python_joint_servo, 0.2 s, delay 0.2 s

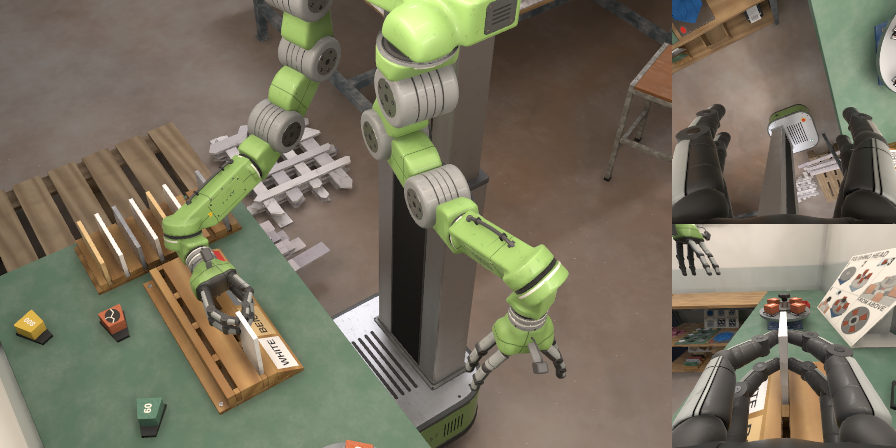R joints -17 -5 37 48 110 -86 16, 460 168 134, 0 99 -13, 100 0 0, 3, tips 18 -10 145, 18 9 146, -18 9 146, -18 -10 146. L joints 82 -27 96 46 65 -154 139, 134 578 217, 0 0 -100, 91 -41 0, 126, tips 18 74 147, 18 -74 147, -18 -74 147, -18 74 147. Torso joints 813. Base. Camera 776 1119 1447, -34 -59 -73, -85 53 -4
right.servo_j([-0.295, -0.094, 0.649, 0.832, 1.929, -1.494, 0.282])
right.gripper.move(0.003)
right.move_thumb(0.018, -0.010, 0.145)
right.move_index(0.018, 0.009, 0.146)
right.move_middle(-0.018, 0.009, 0.146)
right.move_ring(-0.018, -0.010, 0.146)
left.servo_j([1.431, -0.476, 1.679, 0.802, 1.140, -2.690, 2.432])
left.gripper.move(0.126)
left.move_thumb(0.018, 0.074, 0.147)
left.move_index(0.018, -0.074, 0.147)
left.move_middle(-0.018, -0.074, 0.147)
left.move_ring(-0.018, 0.074, 0.147)
torso.move(0.813)
base.move(0.000, 0.000, 0.000)

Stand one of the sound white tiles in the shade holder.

right.servo_j([-0.283, -0.108, 0.657, 0.842, 1.929, -1.510, 0.294])
right.gripper.move(0.005)
right.move_thumb(0.019, -0.012, 0.146)
right.move_index(0.018, 0.011, 0.146)
right.move_middle(-0.018, 0.011, 0.146)
right.move_ring(-0.018, -0.011, 0.146)
left.servo_j([1.431, -0.475, 1.680, 0.801, 1.141, -2.691, 2.433])
